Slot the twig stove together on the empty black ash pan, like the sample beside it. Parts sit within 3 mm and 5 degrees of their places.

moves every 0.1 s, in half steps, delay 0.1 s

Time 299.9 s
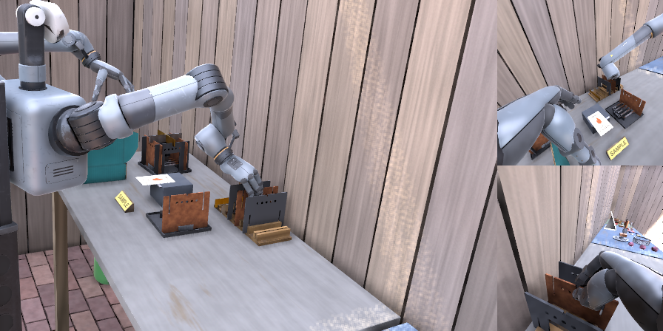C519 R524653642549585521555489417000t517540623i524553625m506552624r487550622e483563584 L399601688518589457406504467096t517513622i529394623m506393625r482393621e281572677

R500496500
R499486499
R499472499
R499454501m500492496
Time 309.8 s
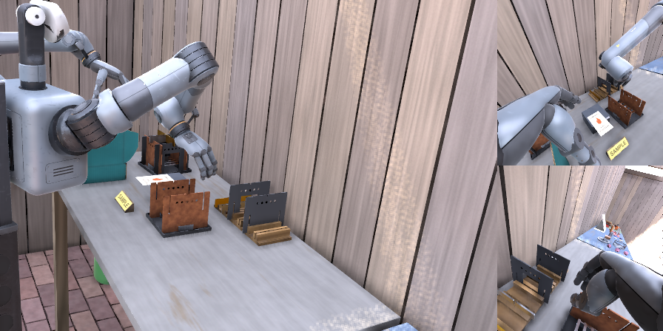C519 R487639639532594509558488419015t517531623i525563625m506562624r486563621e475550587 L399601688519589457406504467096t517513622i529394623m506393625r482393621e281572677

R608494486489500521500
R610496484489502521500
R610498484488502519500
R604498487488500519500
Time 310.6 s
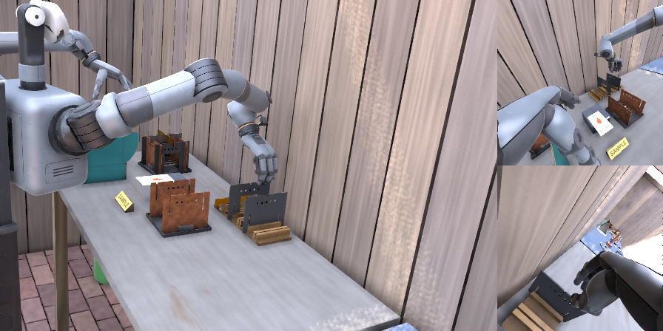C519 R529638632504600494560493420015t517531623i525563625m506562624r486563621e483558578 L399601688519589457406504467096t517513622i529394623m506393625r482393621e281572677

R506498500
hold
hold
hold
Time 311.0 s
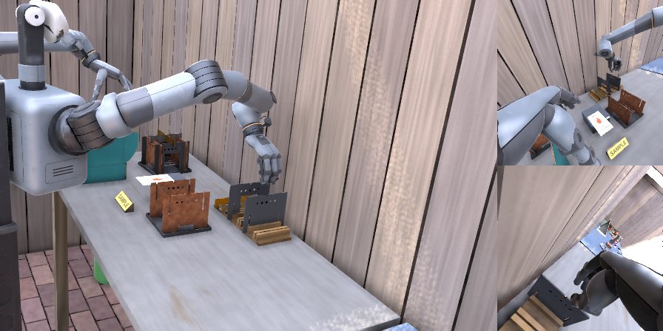C519 R530638632504600493560492420015t517531623i525563625m506562624r486563621e483559579 L399601688519589457406504467096t517513622i529394623m506393625r482393621e281572677

hold
R500514500
R501530501501498501500e510520499
R503548500e513530502
R504558499501500499500t500501500i500497500m500498500r500497500
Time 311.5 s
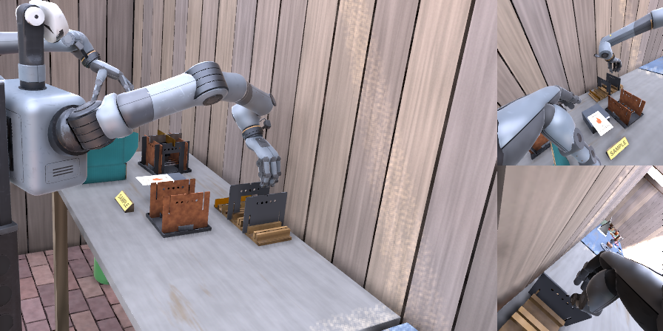C519 R530641632503600494560493421015t517531623i525563625m506562624r486563621e484561579 L399601688519589457406504467096t517513622i529394623m506393625r482393621e281572677

R501552499t500503500i500495500m500496500r501494500
R501536499m500496500
R499518499t500503501i500495500m500496501r501494500
Rt499503500i500495500m500496500r501494500
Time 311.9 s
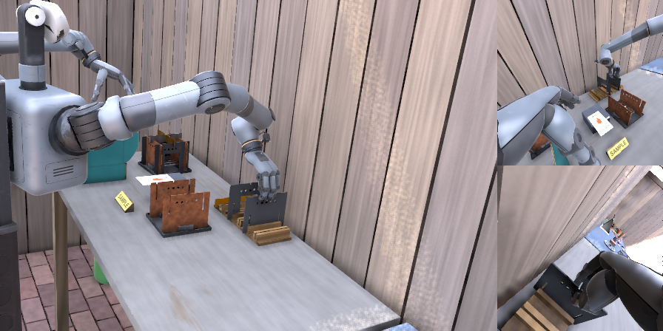C519 R531652632504600494560493420009t517533623i525559625m506559624r486558621e486566581 L399601688518589457406504467096t517513622i529394623m506393625r482393621e281572677

Rt499504500i499495500m500495500r500495500
Rt500505500i500495500m500494500
Ri500499500
Rt501507498i500494498m500499499r500496500
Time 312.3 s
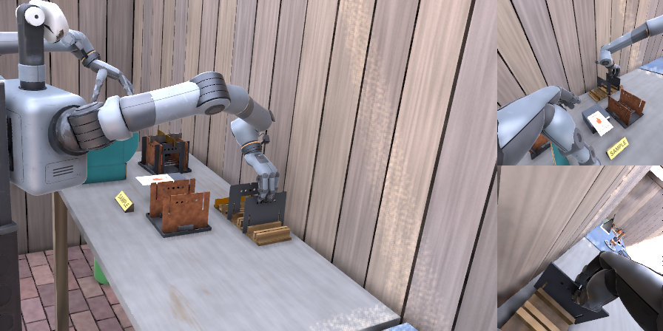C519 R531652632504600494560493420001t516536624i524554625m506553625r487552621e486567581 L399601688518589457406504467096t517513622i529394623m506393625r482393621e281572677

Rt503521491i499486493m500496496
Rt505533482i498479489m500492494
Rt505535480i498478488m500491494r501493496
Ri498476488m500490495r501492496
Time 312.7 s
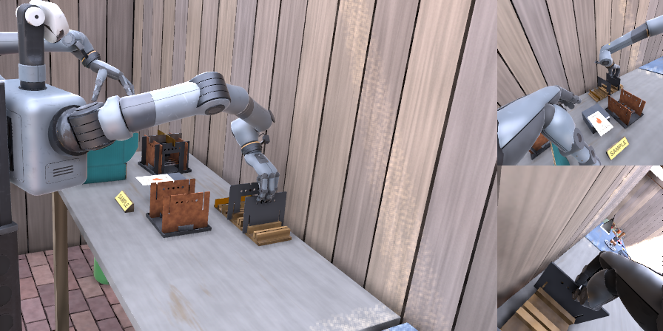C519 R531652632504600494560493420000t517539623i524553625m506552624r487550622e486567581 L399601688518589457406504467096t517513622i529394623m506393625r482393621e281572677

hold
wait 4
R501496501
hold
R499498501
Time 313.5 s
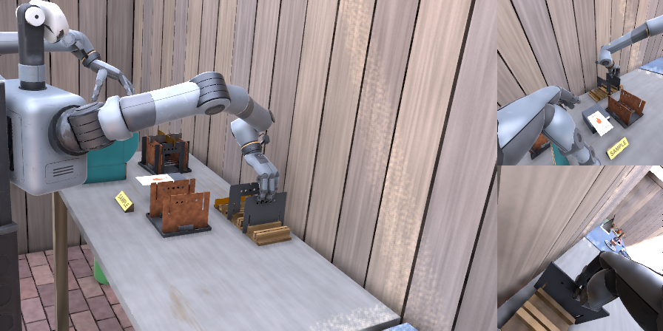C519 R531652632504600494560493421000t517539622i524553625m506552624r487549621e486567581 L399601688518589457406504467096t517513622i529394623m506393625r482393621e281572677

hold
hold
R500486500
R500470500
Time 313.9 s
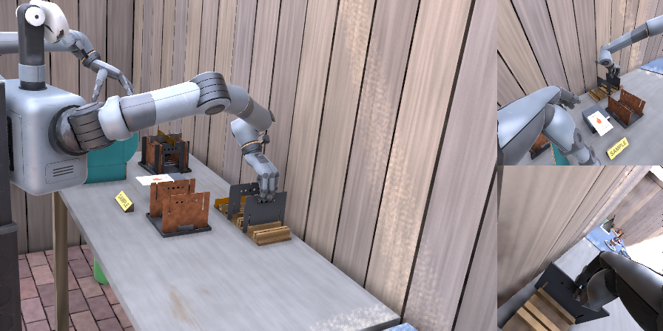C519 R531652632504600494560493421000t517539622i524553625m506552624r487549621e486567581 L399601688518589457406504467096t517513622i529394623m506393625r482393621e281572677

R500452500
R497436500
R497418500m500492496
R499406499
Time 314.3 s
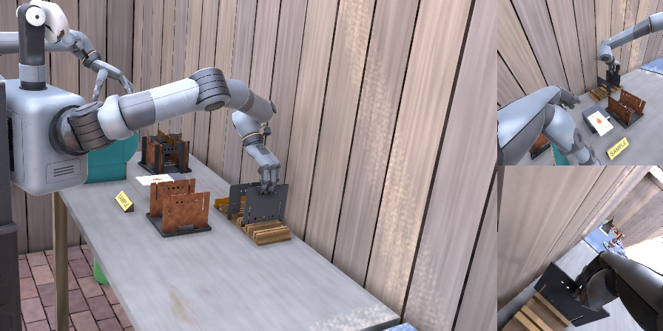C519 R531643632504600494560493421000t517539622i524553625m506551624r487549621e485563579 L399601688518589457406504467096t517513622i529394623m506393625r482393621e281572677

R499404499
R500414500
R500434500
R500454500
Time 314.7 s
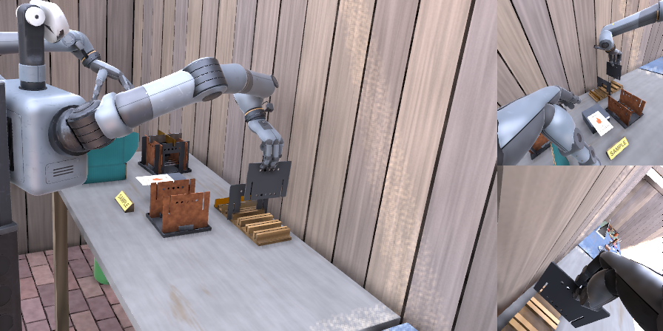C519 R531624632504600494561493421000t517539622i524553625m506552624r487549621e482556575 L399601688518589457406504467096t517513622i529394623m506393625r482393621e281572677

R500478500
R499492501
hold
hold
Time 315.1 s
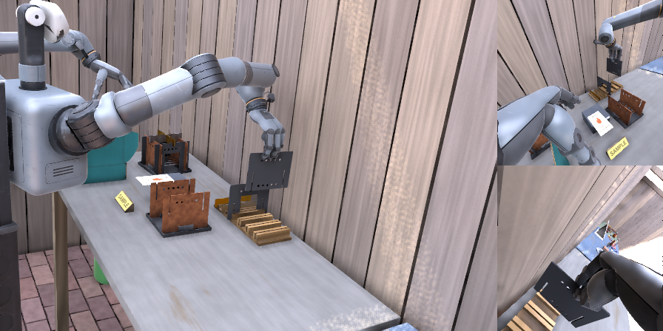C519 R531618632504600494560493421000t517539622i524553625m506552624r487549621e482555574 L399601688518589457406504467096t517513622i529394623m506393625r482393621e281572677

hold
hold
hold
R499498499
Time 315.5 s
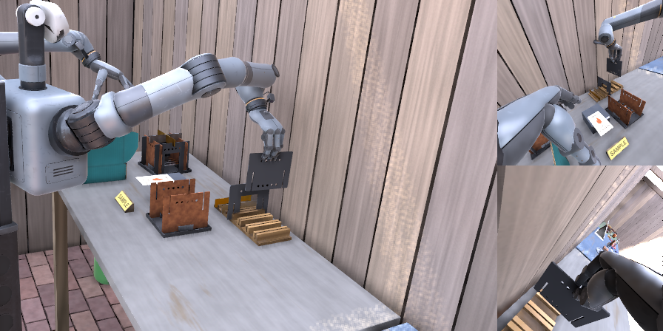C519 R531618632504600494560493421000t517539622i524553625m506552624r487549621e482555574 L399601688518589457406504467096t517513622i529394623m506393625r482393621e281572677

hold
hold
hold
R492494500500494500500
R483492502500488500500
